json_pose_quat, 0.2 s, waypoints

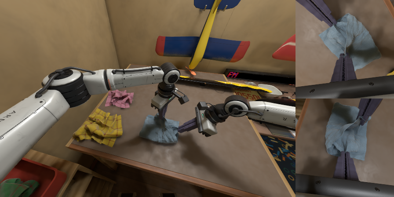R 400 -171 830, 11 49 -86, 98 -22 0, 2. L 456 -74 866, 0 0 -100, -73 68 0, 2. Base. Head 0 45. Camera 151 0 1307, 71 0 -71, 0 -100 0
{"right": {"position": [0.400, -0.171, 0.830], "rotation": [0.163, -0.754, -0.603, -0.204], "gripper": 0.002}, "left": {"position": [0.456, -0.074, 0.866], "rotation": [0.002, 0.397, -0.918, 0.001], "gripper": 0.002}, "base": [0.000, 0.000, 0.000], "head": [0.002, 0.786]}

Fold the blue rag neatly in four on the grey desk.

{"right": {"position": [0.398, -0.179, 0.852], "rotation": [0.148, -0.759, -0.607, -0.184], "gripper": 0.000}, "left": {"position": [0.448, -0.072, 0.884], "rotation": [0.002, 0.373, -0.928, 0.001], "gripper": 0.000}, "head": [0.005, 0.785]}
